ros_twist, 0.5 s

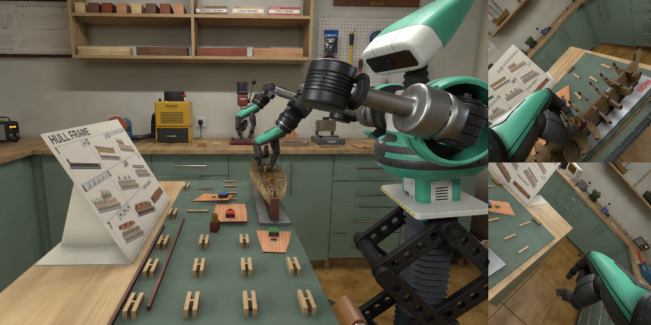R 546 -439 173, 0 0 -100, 96 29 0, 11, tips 15 29 124, 15 65 125, 6 44 74, -10 40 66, -21 39 60. L 455 -87 114, 0 1 -100, -99 12 0, 4, tips 15 -32 124, 16 -58 126, 7 -45 63, -10 -43 56, -22 -41 51. Base. Camera 442 970 335, 8 -98 -19, -100 -8 1

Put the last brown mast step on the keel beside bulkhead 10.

right_twist: {linear: {x: 0.000, y: 0.000, z: 0.000}, angular: {x: 0.00, y: 0.00, z: 0.00}}
right_gripper: {position: 0.013}
right_thumb: {thumb_x: 0.000, thumb_y: 0.000, thumb_z: 0.000}
right_index: {index_x: 0.000, index_y: 0.000, index_z: 0.000}
right_middle: {middle_x: 0.000, middle_y: 0.000, middle_z: 0.000}
right_ring: {ring_x: 0.000, ring_y: 0.000, ring_z: 0.000}
right_little: {little_x: 0.000, little_y: 0.000, little_z: 0.000}
left_twist: {linear: {x: 0.000, y: 0.000, z: 0.000}, angular: {x: 0.00, y: 0.00, z: 0.00}}
left_gripper: {position: 0.012}
left_thumb: {thumb_x: -0.002, thumb_y: 0.011, thumb_z: 0.001}
left_index: {index_x: -0.002, index_y: -0.020, index_z: 0.001}
left_middle: {middle_x: 0.000, middle_y: 0.002, middle_z: 0.006}
left_ring: {ring_x: 0.000, ring_y: 0.005, ring_z: 0.009}
left_little: {little_x: -0.001, little_y: 0.000, little_z: 0.005}
cmd_vel: {linear: {x: 0.000, y: 0.000}, angular: {z: 0.000}}
